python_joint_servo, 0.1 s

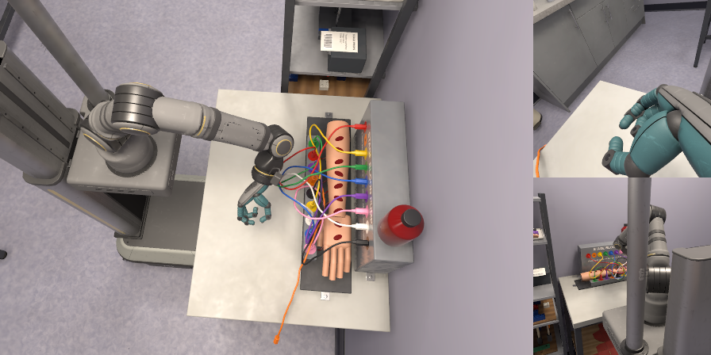R joints 28 32 30 101 120 -84 39, 444 -194 978, 36 -72 -59, -93 -21 -31, 6, tips 14 26 90, 15 53 91, 5 37 62. Torso joints 553. Base. Camera 489 -413 1901, -3 35 -94, 100 8 -1
arm.servo_j([0.490, 0.567, 0.516, 1.758, 2.094, -1.469, 0.682])
arm.gripper.move(0.006)
arm.move_thumb(0.014, 0.026, 0.090)
arm.move_index(0.015, 0.053, 0.091)
arm.move_middle(0.005, 0.037, 0.062)
torso.move(0.553)
base.move(0.000, 0.000, 0.000)

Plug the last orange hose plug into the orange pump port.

arm.servo_j([0.604, 0.746, 0.528, 1.456, 2.412, -1.587, 0.589])
arm.move_index(0.015, 0.052, 0.091)
